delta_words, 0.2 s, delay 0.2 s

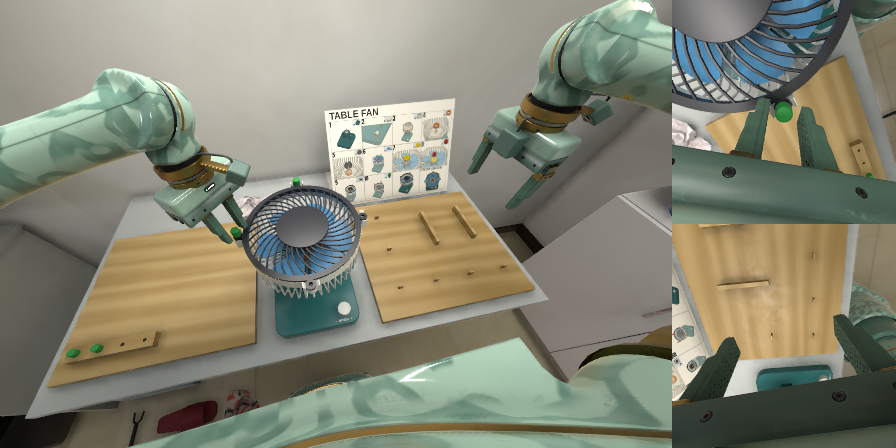R 301 294 322, 0 100 0, 33 0 -94, 92. L -190 335 244, 13 99 -7, -47 0 -88, 28. Base. Camera 1366, 0 79 61, 100 0 0

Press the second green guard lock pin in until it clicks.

R right 0 L right 2 up 16 tipaway 4 tipleft 7 B500500500
